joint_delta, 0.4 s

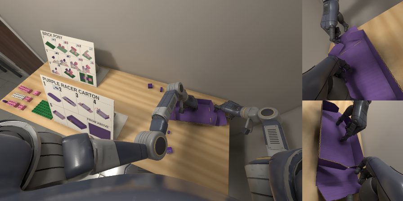R joints 92 42 -84 75 82 -62 -86, 442 -399 811, 21 -6 -98, 61 79 9, 33, tips 14 13 108, 16 79 108, 6 43 74, -10 40 66, -22 39 59. L joints -59 49 59 44 -4 -65 -76, 454 -200 796, 0 -1 -100, -9 100 -1, 49, tips 16 -3 124, 15 -88 126, 6 -44 73, -10 -41 65, -22 -39 59. Torso joints 632. Base. Camera 95 4 1478, 51 5 -86, 9 -100 0

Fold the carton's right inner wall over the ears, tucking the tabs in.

R506501496550480489557511t503492515i499511517m500500499r500500499l500500500 L507494501478497518495503t499500500i499497500m500500500l500500500 T499 B500500500
